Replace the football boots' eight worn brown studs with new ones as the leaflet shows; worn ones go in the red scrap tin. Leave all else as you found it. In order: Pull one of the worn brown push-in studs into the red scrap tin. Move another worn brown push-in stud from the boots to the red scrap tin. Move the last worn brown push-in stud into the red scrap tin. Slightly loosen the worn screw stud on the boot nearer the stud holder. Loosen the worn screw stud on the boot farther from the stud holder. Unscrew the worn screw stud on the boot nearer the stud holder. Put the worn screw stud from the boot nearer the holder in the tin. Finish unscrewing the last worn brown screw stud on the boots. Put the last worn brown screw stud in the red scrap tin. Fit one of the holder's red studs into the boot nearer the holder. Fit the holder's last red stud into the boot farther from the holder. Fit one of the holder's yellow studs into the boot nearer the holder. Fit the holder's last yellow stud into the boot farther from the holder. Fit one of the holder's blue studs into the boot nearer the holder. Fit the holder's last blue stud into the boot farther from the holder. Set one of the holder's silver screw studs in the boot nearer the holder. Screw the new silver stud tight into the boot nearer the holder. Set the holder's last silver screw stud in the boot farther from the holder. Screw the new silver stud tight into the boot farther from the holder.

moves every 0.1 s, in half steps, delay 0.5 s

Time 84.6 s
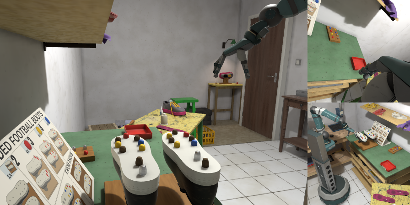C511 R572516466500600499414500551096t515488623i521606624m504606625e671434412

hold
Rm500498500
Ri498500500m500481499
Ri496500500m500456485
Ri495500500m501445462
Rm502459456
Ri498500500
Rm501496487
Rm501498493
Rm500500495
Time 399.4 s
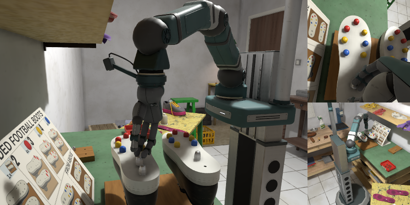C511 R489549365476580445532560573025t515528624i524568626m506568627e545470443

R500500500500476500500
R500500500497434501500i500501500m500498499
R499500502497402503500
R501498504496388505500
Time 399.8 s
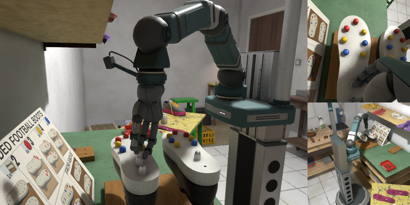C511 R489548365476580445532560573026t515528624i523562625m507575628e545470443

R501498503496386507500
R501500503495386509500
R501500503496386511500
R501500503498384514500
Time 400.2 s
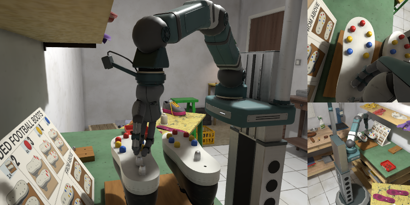C511 R490548365487580441516561578023t515528624i524565625m506566626e545470444

R502500501499384516500
R501502503501384517500
R499500502503382518500
R499500502505382518500
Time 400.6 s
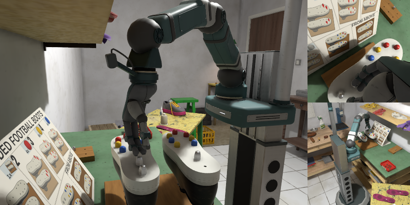C511 R492548365531579446453562564023t515528624i524566625m506566625e544468446

R502500501507380519500
R502500501509380518500
R500500500509380518500
R500500500512380516500
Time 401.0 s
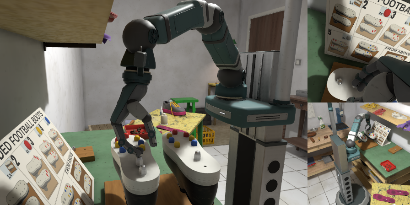C511 R493548367553583483416555506023t515528624i524566625m506566625e542469447

R501500498514378515500
R501500498515378513500
R500500500515378511500
R500498500516378509500
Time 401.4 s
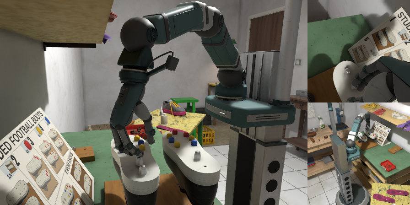C511 R492548369537589528435546440023t515528624i524566625m506566625e542472444

R500498500517378507500
R499500497515378505500
R499500497513378504500
R498500499512380502500
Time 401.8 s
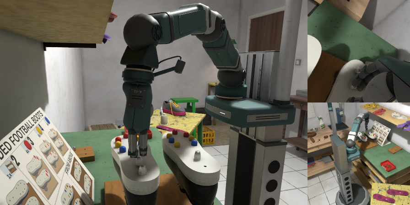C511 R490548370491586549497549413023t515528624i524566625m506566625e542476441

R498500499512382502500
R498500499511382499500
R500500500509382499500
R500500500504384499500
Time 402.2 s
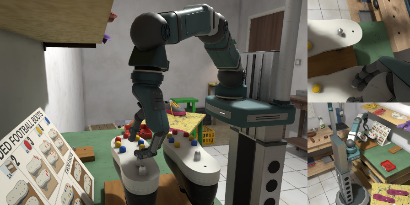C511 R489548369449580531560559446023t515528624i524566625m506566625e544477439

R500506500503410499500
R500518500503452499500
R500522500500510500500
R499514497497568501500
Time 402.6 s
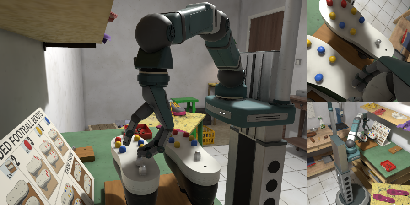C511 R488548367440579487577562513023t515528624i524566625m506566625e545475440

R499512496496604501500i500504501m500502501
R497510497494616500500i500505502m500503502
R497510497491620501500i500507502m501504502
R496510499489622501500m501504503
